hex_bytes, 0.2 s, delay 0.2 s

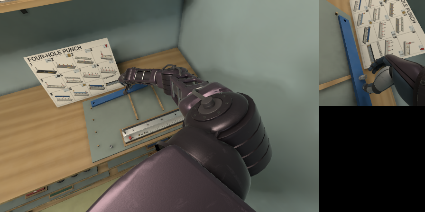R -192 682 532, 14 96 23, -84 0 54, 36, tips 13 15 105, 20 62 106, 5 64 106, -8 34 55, -18 33 50. Base. Head -48 60. Camera 761, 0 87 49, 100 0 0

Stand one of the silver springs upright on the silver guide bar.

7F47F57F88398BA956A0680080780080080F8008007FE7F9800800800800800800800800800800800
